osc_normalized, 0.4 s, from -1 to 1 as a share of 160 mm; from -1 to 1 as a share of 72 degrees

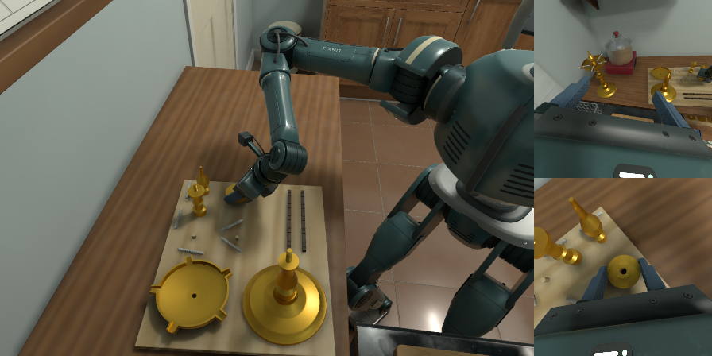R 419 -383 29, 23 -58 -78, -93 -38 1, 55. L 385 218 419, 82 -44 -37, -56 -74 -37, 110. Base. Camera 740 126 667, -45 -55 -70, -79 62 1

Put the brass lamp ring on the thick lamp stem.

[0.002, 0.013, 0.099, 0.000, 0.000, 0.007, 0.18, 0.000, 0.000, 0.000, 0.000, 0.000, 0.000, -1.00, 0.000, 0.000, 0.000]
